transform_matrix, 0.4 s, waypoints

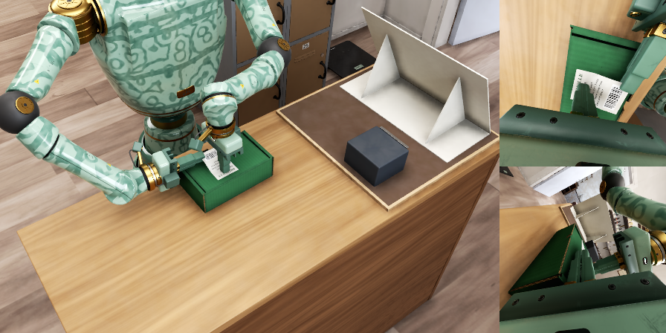R 419 -116 86, 6 100 -4, 17 3 99, 0. L 483 -80 83, 6 0 -100, -100 -2 -6, 0. Base. Camera 1274 -557 1052, -56 40 -72, 57 82 0
right matrix: -0.983 0.170 0.063 0.419 0.068 0.026 0.997 -0.116 0.168 0.985 -0.037 0.086; gripper: 0.000
left matrix: 0.016 -0.998 0.056 0.483 -1.000 -0.016 0.001 -0.080 0.000 -0.056 -0.998 0.083; gripper: 0.000
base: 0.000 0.000 0.000

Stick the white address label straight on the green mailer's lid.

right matrix: -0.983 0.176 0.062 0.419 0.066 0.017 0.998 -0.117 0.174 0.984 -0.028 0.088; gripper: 0.010
left matrix: 0.018 -0.999 0.051 0.484 -1.000 -0.018 0.002 -0.080 -0.001 -0.051 -0.999 0.074
